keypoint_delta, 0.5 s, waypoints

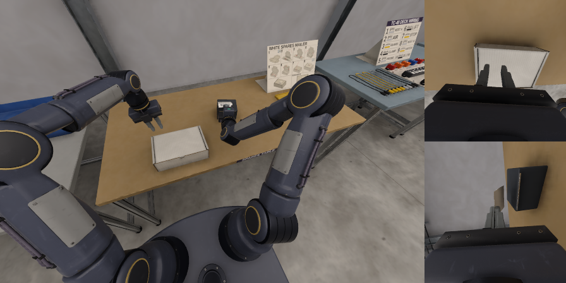R 73 478 602, -2 12 99, 0 99 -12, 0. L -248 460 441, 13 99 7, 94 -14 31, 26. Base. Head -18 52. Camera 622, 0 79 61, 100 0 0

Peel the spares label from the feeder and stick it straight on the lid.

R409476390464517495466517492 L501500500498500500498500499 B500500500
